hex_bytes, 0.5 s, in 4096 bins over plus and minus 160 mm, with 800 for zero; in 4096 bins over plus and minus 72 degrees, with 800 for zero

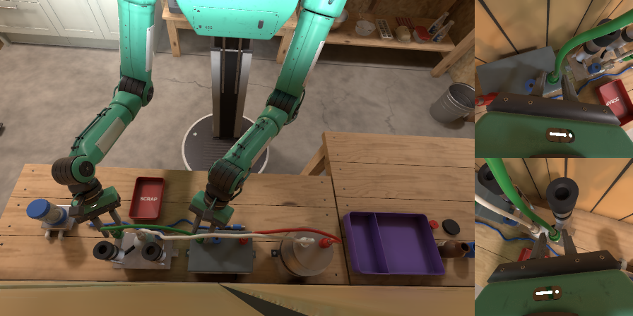R -307 757 140, 29 79 -54, -89 1 -46, 32. L -52 741 126, -31 76 -56, -87 0 49, 32. Base. Camera 880, 6 89 45, 100 -7 0

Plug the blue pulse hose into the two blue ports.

6EC77262484B75A6CEB5169280B5DD88176D9A5B4E800800800
